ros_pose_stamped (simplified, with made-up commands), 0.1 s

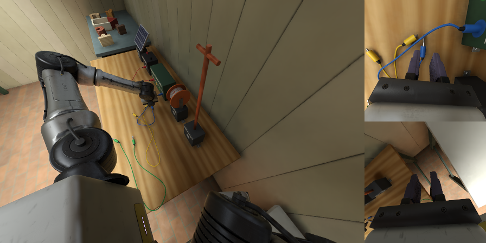R 296 -30 337, 43 -21 -88, -44 -90 0, 23. L 254 639 68, 7 38 -92, 99 -17 0, 23. Base. Head 63 57. Camera 192 62 678, 25 48 -84, 89 -45 0
right_pose: {position: {x: 0.2958, y: -0.0300, z: 0.3373}, orientation: {x: 0.945, y: -0.218, z: 0.239, w: 0.054}}
right_gripper: {position: 0.0228}
left_pose: {position: {x: 0.2536, y: 0.6390, z: 0.0677}, orientation: {x: -0.748, y: -0.633, z: -0.152, w: 0.127}}
left_gripper: {position: 0.0228}
base: {forward: 0.0000, left: 0.0000, turn_left: 0.000}
head: {pan: 1.099, tilt: 1.000}

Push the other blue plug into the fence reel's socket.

right_pose: {position: {x: 0.2957, y: -0.0300, z: 0.3376}, orientation: {x: 0.945, y: -0.218, z: 0.240, w: 0.054}}
left_pose: {position: {x: 0.2513, y: 0.6371, z: 0.0663}, orientation: {x: -0.731, y: -0.653, z: -0.149, w: 0.132}}
